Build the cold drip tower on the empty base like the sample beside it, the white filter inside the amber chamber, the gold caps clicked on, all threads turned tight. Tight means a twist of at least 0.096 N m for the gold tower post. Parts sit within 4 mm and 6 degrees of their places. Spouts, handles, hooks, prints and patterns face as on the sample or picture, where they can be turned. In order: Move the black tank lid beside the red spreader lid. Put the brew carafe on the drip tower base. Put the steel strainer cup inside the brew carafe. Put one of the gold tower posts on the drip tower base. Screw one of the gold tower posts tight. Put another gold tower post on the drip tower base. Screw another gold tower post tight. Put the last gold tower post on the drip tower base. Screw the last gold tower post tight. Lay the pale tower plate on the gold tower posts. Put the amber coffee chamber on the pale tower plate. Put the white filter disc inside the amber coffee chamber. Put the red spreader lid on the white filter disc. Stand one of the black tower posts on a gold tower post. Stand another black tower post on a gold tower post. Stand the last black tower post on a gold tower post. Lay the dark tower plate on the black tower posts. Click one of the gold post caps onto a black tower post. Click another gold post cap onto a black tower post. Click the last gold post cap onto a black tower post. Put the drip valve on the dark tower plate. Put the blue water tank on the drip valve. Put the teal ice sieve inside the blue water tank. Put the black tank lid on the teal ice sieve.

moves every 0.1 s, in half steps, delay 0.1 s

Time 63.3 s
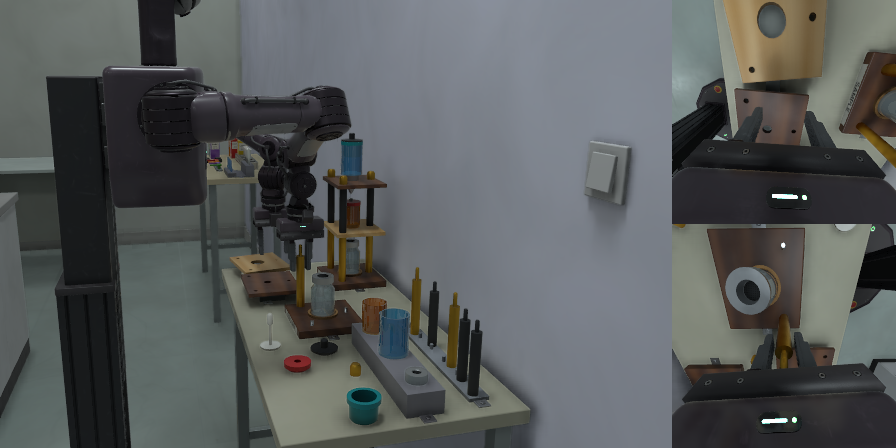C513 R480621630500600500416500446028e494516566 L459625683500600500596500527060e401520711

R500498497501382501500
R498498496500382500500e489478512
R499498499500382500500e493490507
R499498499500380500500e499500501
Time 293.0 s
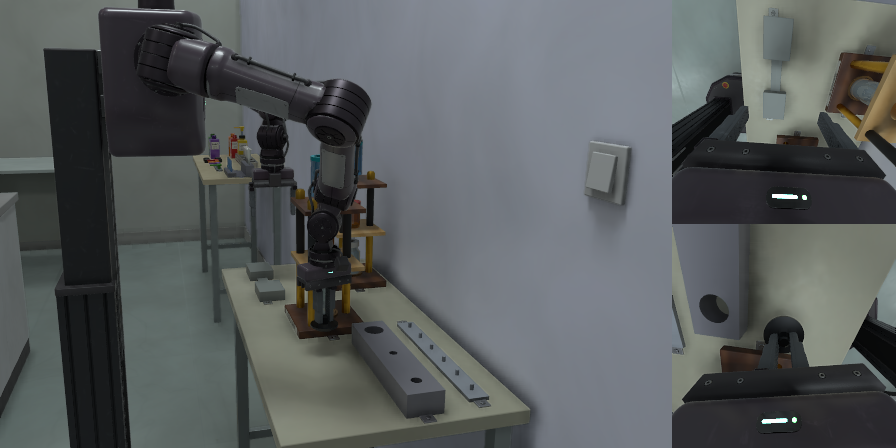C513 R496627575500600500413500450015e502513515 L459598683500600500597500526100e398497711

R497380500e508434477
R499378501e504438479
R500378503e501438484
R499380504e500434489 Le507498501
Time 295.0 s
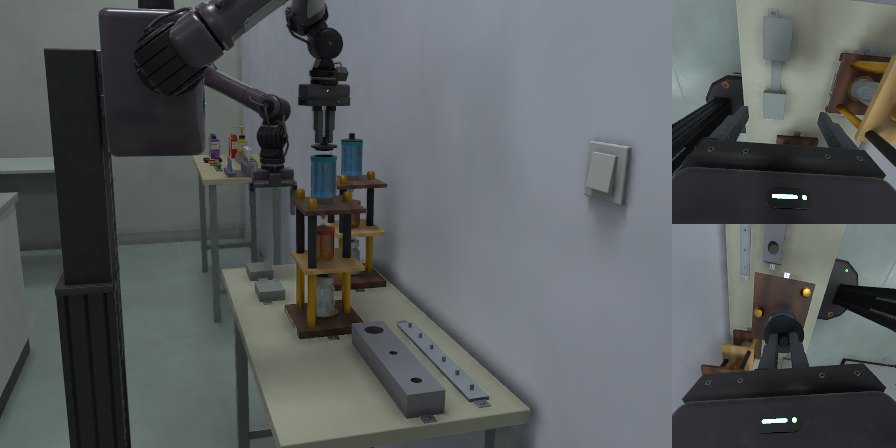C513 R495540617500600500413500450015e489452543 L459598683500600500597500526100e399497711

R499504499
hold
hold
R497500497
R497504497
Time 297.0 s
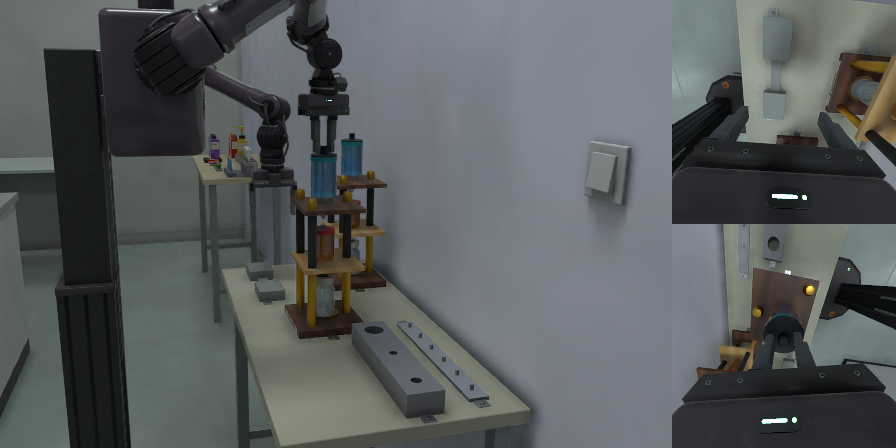C513 R495545618500600500413500450031e490455545 L459598683500600500597500526100e399497711

R498492496
R501480493
R505472483500502500540
R513472466500504500540
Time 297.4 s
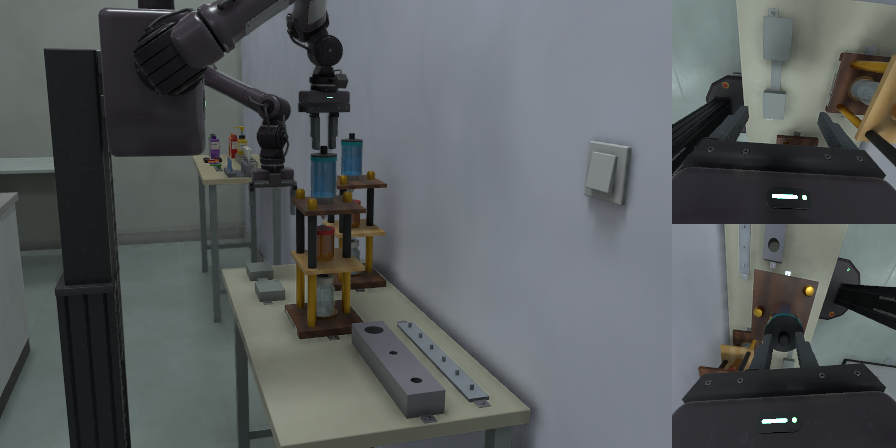C513 R496541616500600500413500451053e490453543 L459598683500600500597500526100e398497711

R521482446500506500540
R523502423500508500540e508498436
R520522406500510500500e512506423
R511538395500510500500e513518413
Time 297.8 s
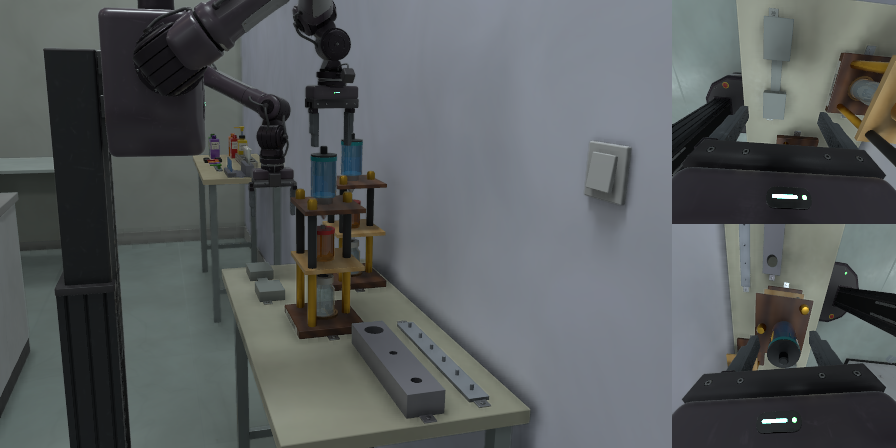C513 R501543599500600500410500457090e492453529 L459598683500600500597500526100e399497711

R501546391500510500500e509524409
R493548391500510500500e502526408
R489546390500510500500e495528407
R484546389499512499500e488530406
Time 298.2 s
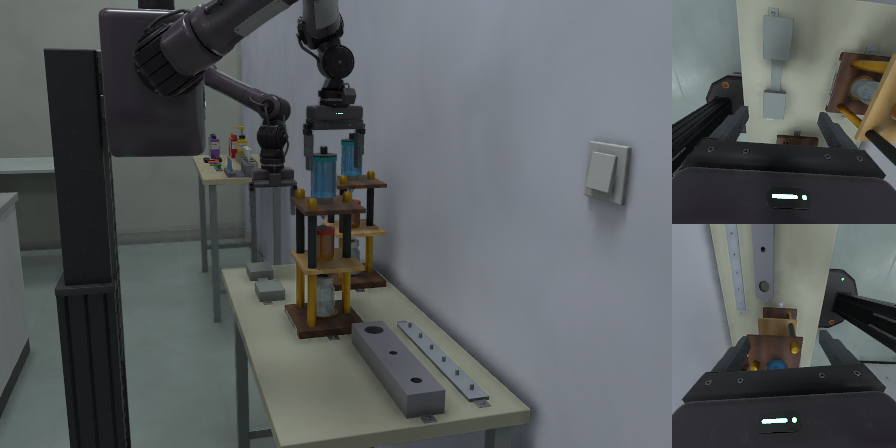C513 R500553575500600500407500464100e492458507 L459598683500600500597500526100e398497711

R484546389499512499500e479534409
R487546389500510500500e471538406
R490542397500508500500
R492538410500508500500
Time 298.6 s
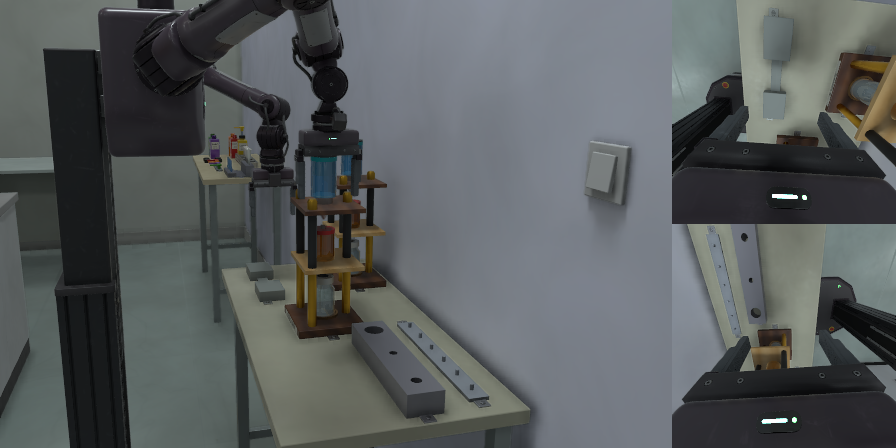C513 R498562554500600501404500470100e485467486 L459598683500600500597500526100e398497711

R494532428499506501500
R496520452497504500500
R498510473
hold
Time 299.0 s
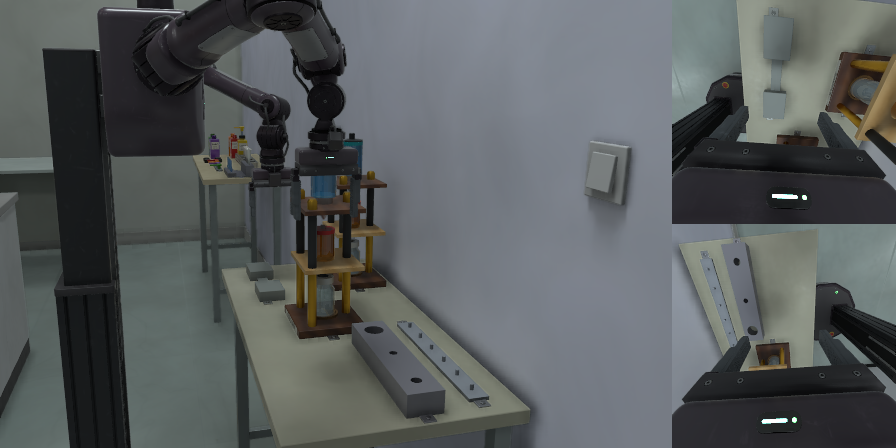C513 R497567543500600500404500474100e480473476 L459598682500600500597500526100e399497711

R499500499
hold
hold
hold
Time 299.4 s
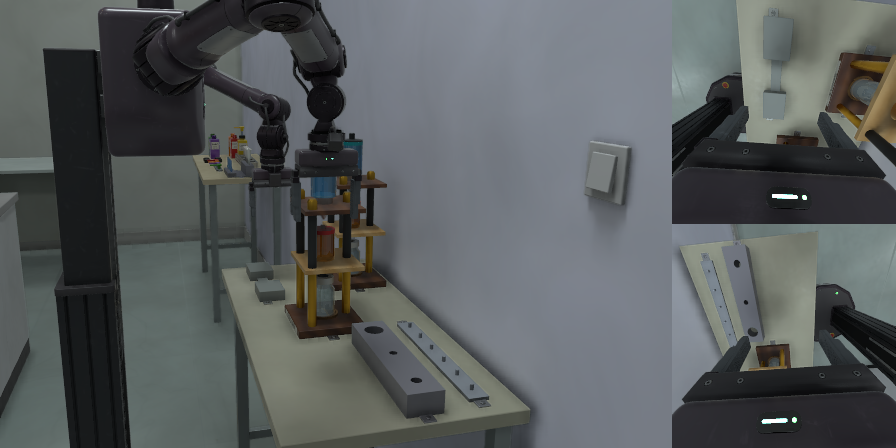C513 R497568543500600499404500474100e480473476 L459598683500600500597500526100e399497711

hold
hold
hold
hold
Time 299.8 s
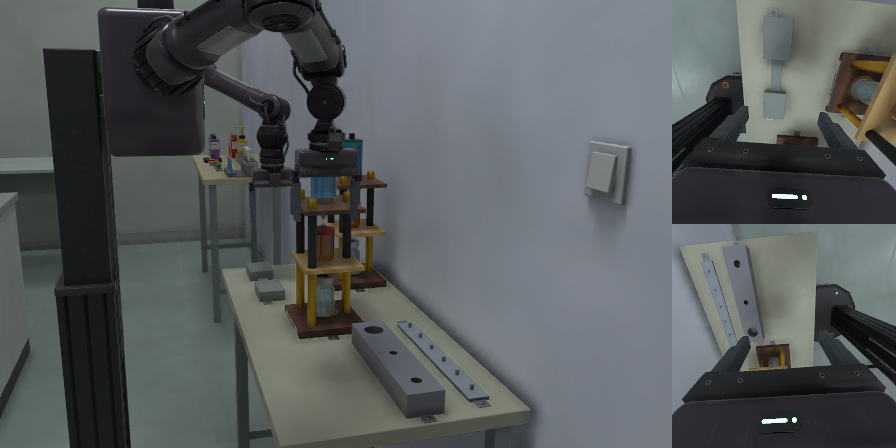C513 R497568543500600499404500474100e480473476 L459598683500600500597500526100e398497711

hold
hold
hold
hold
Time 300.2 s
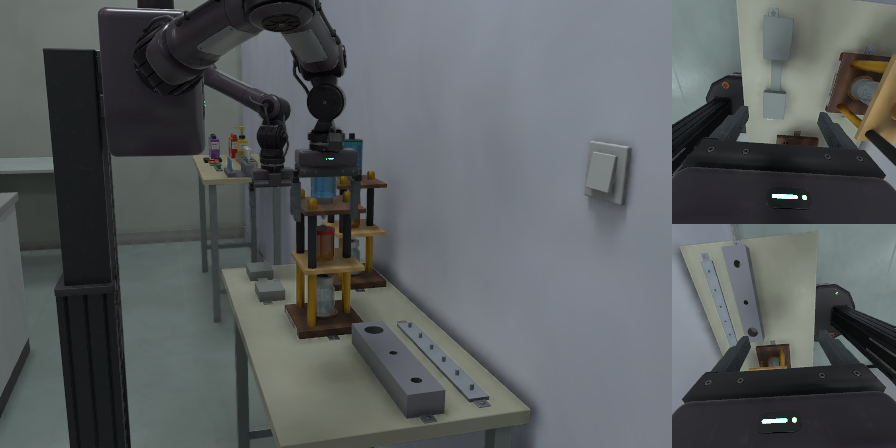C513 R497568543500600499404500474100e480473476 L459598683500600500597500526100e398497711

done
